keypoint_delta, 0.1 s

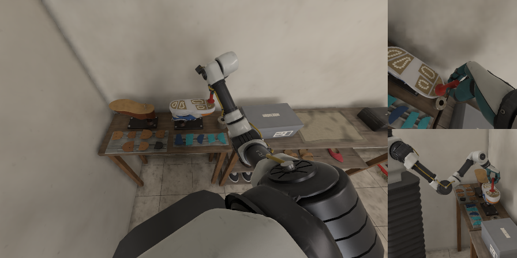R 97 456 617, 0 100 0, -12 0 99, 10, tips 16 34 124, 22 60 125, 4 58 125, -12 54 122, -27 56 109. Base. Head -30 52. Camera 754, 0 79 62, 100 0 0

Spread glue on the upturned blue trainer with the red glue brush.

R511500515499500509501500489t502524490i498483492m500491496r500500500l500500500 B500500500 E500500
